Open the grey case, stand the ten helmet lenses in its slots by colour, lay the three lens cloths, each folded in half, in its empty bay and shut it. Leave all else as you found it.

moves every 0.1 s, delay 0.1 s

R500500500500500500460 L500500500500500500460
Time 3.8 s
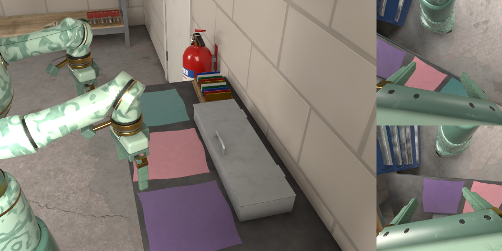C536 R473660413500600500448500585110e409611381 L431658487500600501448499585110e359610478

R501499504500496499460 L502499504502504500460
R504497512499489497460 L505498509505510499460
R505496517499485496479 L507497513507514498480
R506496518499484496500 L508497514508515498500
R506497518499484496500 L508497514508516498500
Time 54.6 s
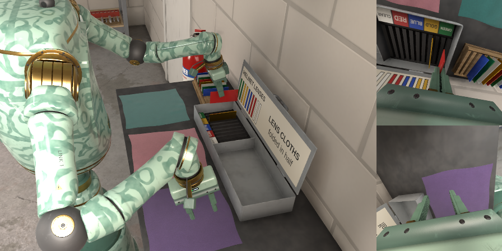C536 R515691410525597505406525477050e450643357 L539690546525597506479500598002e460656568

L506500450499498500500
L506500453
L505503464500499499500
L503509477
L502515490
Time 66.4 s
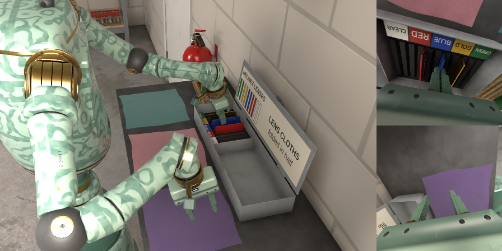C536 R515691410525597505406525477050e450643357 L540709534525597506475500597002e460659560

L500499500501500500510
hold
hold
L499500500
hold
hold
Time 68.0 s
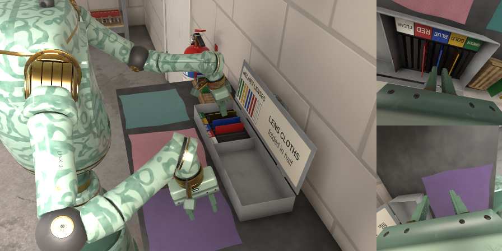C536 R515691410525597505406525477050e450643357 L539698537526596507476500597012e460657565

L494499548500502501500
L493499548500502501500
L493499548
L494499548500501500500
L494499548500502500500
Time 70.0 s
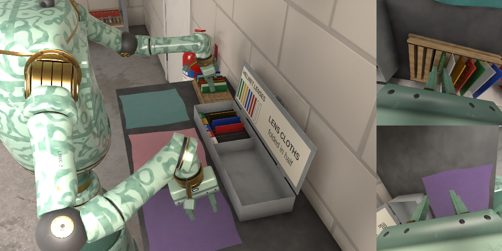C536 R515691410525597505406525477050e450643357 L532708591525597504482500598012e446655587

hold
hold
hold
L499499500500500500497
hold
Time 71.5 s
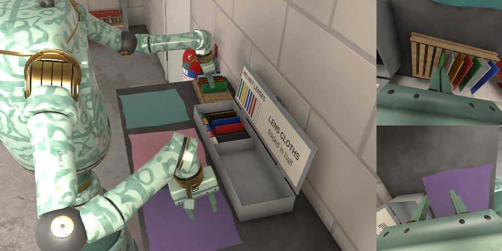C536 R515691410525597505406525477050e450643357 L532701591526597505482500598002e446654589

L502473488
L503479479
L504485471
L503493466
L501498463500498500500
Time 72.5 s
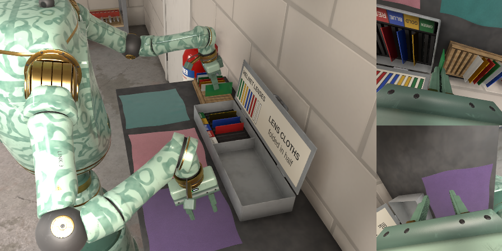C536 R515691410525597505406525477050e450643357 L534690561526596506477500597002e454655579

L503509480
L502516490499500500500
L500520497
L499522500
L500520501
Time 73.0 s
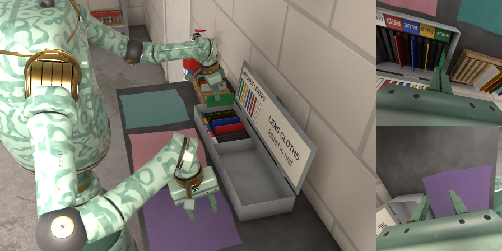C536 R515691410525597505406525477050e450643357 L535698554526596506476501597002e454658575

L500512500
hold
hold
hold
L499500501
L499502501
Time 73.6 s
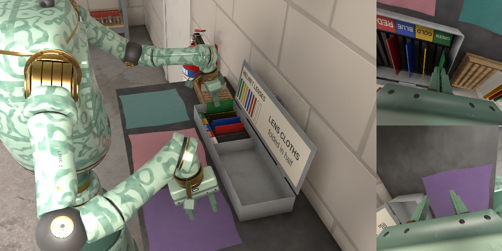C536 R515691410525597505406525477050e450643357 L535702554526596506476501597002e453659574

L499504500501499501500
L500505500
L500505500
L500505500
L499506500
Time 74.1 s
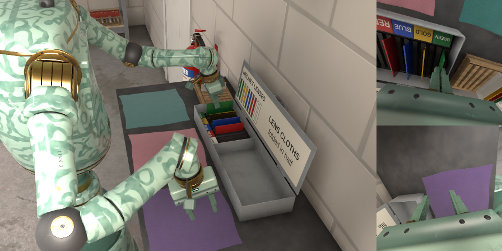C536 R515691410525597505406525477050e450643357 L535705554525597507475500597002e453659573

L500505500
L500505500
L500505500
L499506501
hold
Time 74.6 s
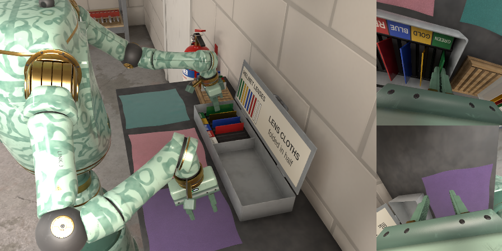C536 R515691410525597505406525477050e450643357 L535708554525597507476500597002e453660573

L499501500
hold
hold
hold
hold
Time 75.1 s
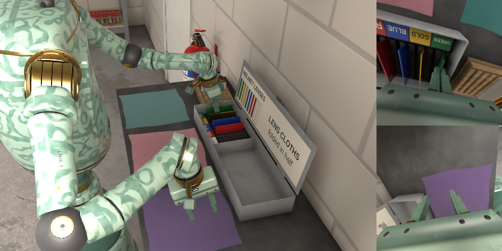C536 R515691410525597505406525477050e450643357 L534709554525597507476500597002e453660573

L500500500500500500510
hold
hold
hold
hold
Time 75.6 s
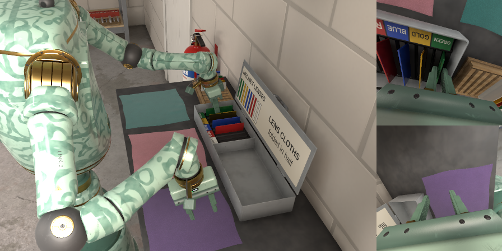C536 R515691410525597505406525477050e450643357 L535709554525597507476500597012e453660573

L500494500
L500489500
L500484501
L499481501
L499479504
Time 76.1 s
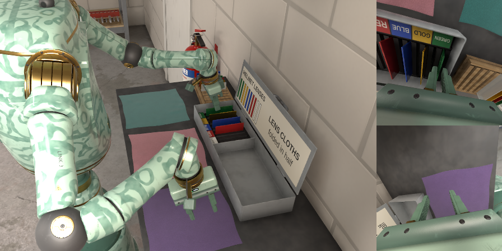C536 R515691410525597505406525477050e450643357 L535704554525597507475500597012e453659574

L498481509
L497488523500501500500
L497495537500502500500
L497499543499502500500
L497499544499502500500
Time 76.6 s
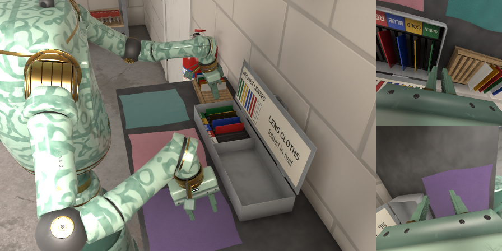C536 R515691410525597505406525477050e450643357 L533697566525597506477500597012e450656582

L497499543500502500500
L497498543500502500500
L497498543500502500500
L497499542500502499500
L497502531
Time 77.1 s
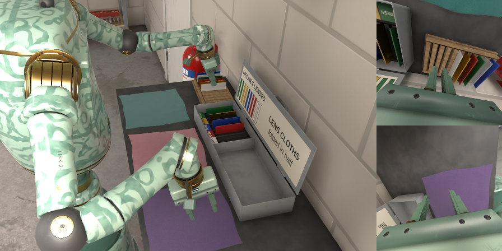C536 R515691410525597505406525477050e450643357 L532697589525597504481500598012e446652590

L497507518
L498511508
L499514502
L499516500
L499516500
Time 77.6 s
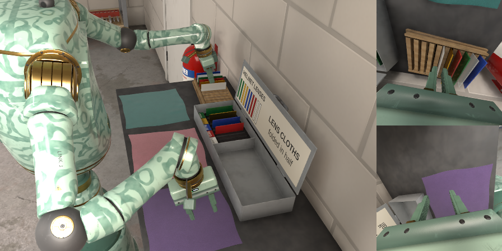C536 R515691410525597505406525477050e450644357 L531702596526597504482500598012e445653591

L499513500
L500509499
L500505499
hold
hold
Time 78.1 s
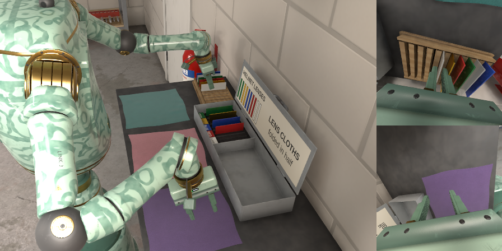C536 R515691410525597505406525477050e450643357 L531708596526597504482500598012e445654590

hold
L500499500500500500497
hold
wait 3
L499500500500500500497
hold
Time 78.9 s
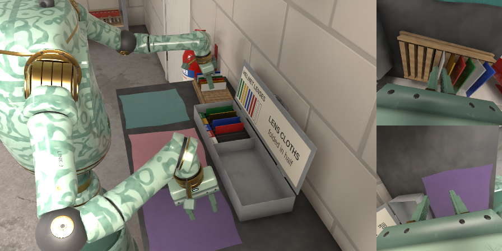C536 R515691410525597505406525477050e450643357 L531708596526597504482500598005e445654590

L500499500500500500497
L500499500
hold
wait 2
L500494500500500500506
L500487500
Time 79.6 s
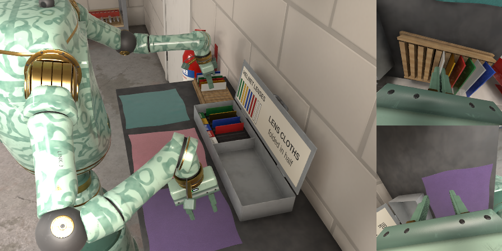C536 R515691410525597505406525477050e450643357 L531707596525597504482500598002e445654590

L499479500501500500500
L499474500
L501472495
L503473488
L504479479
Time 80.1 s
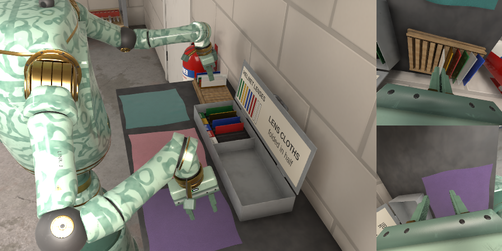C536 R515691410525597505406525477050e450643357 L531695595526596505482499598002e446651592

L504486470
L506493459
L507497451
L508499448500499501500
L508500448
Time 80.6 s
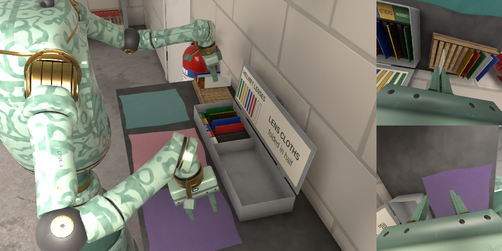C536 R515691410525597505406525477050e450643357 L534690574526597506481499598002e452652584

L508500448499499500500
L508500448499499499500
L508499447500498499500
L508500447
L508500447500499500500
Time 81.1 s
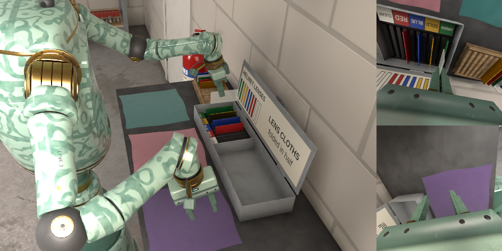C536 R515691410525597505406525477050e450643357 L539690546525597506478500598002e461653569

L508499448500499500500
L507499448500499500500
L507500450500499500500
L506504463
L504509478
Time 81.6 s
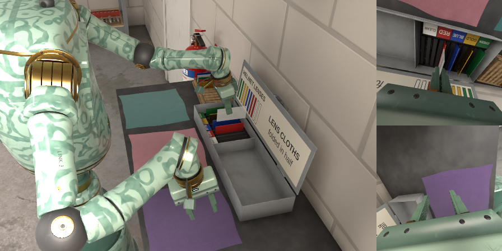C536 R515691410525597505406525477050e450643357 L544690519525597507476499597002e469650550

L502515491
L500519498
L499522500
L499521500
L500512500
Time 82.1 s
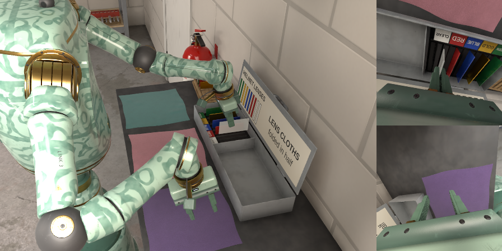C536 R515691410525597505406525477050e450643357 L544700515525597507477499597002e468652547

L500503500
hold
hold
L500501501500499500500
L500503501499499500500
L500504500499499500500
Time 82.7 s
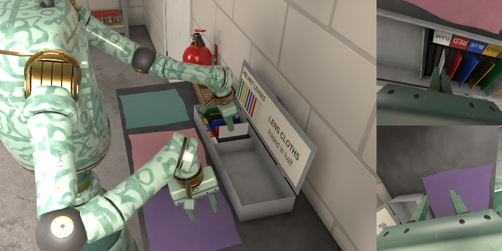C536 R515691410525597505406525477050e450643357 L544703515525597506476500597002e468652547

L500505500
L500505500
L499505500
L499506500
L500506500
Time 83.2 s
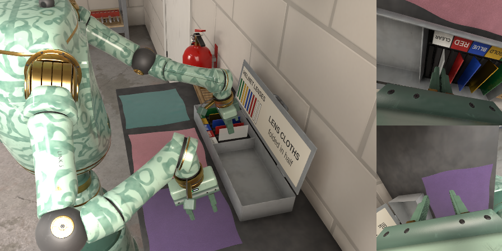C536 R515691410525597505406525477050e450643357 L545706515525597506475500597002e468653546

L500505500
L499505500
L499505500
L500505500
hold
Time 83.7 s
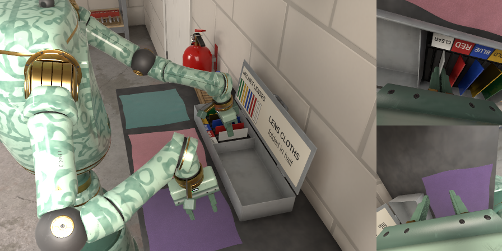C536 R515691410525597505406525477050e450643357 L545709515525597506475500597002e467653546

hold
L499499500500500500510
hold
hold
hold
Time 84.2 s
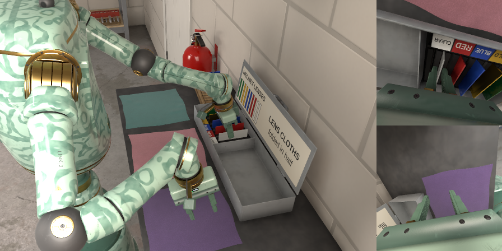C536 R515691410525597505406525477050e450643357 L544709515525597506475500597012e467653546

hold
hold
hold
hold
L500495501
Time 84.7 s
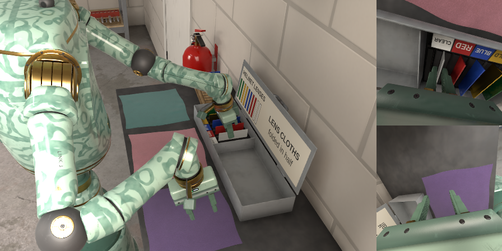C536 R515691410525597505406525477050e450643357 L544709515525597506475500597012e467653546

L500489501
L500484500
L499481500e503495506
L499478503
L498479510
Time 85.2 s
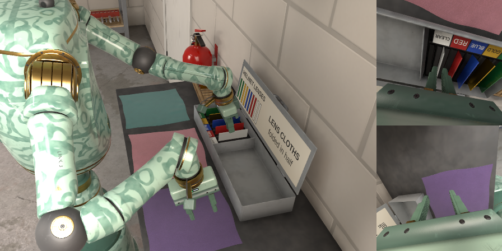C536 R515691410525597505406525477050e450644357 L544701515525597506475500597012e468652548

L495487525
L493495539500501500500
L492500547
L492500548500501500500
L492500547500501500500
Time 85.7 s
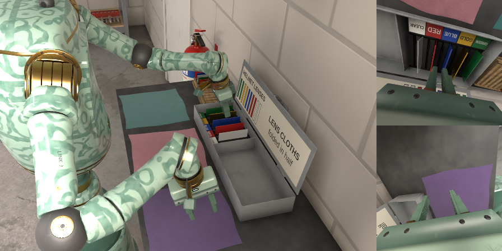C536 R515691410525597505406525477050e450644357 L541697535525597506477500597012e463655563

L492499547500501500500
L492499547500501500500
L493499547500501500500
L492500547500501500500
L492500547
